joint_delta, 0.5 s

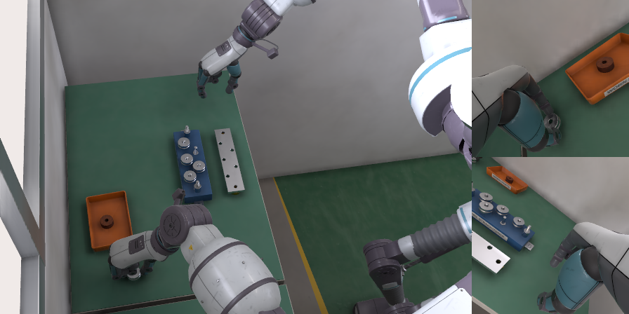R joints 26 121 -19 122 76 -17 40, 613 -480 88, 3 1 -100, 99 16 3, 34, tips 21 21 153, 21 96 155, 9 54 93. L joints 113 28 -87 91 44 -73 72, 876 11 22, 4 0 -100, -100 -4 -4, 13, tips 21 -34 153, 23 -81 155, 9 -54 90. Torso joints 332. Camera 805 627 1265, -14 -59 -80, -99 16 6

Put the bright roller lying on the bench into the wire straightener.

R501500499500500500500501t500500500i500500500m500500500 L525502520511526471485487t501488497i502511497m500500492
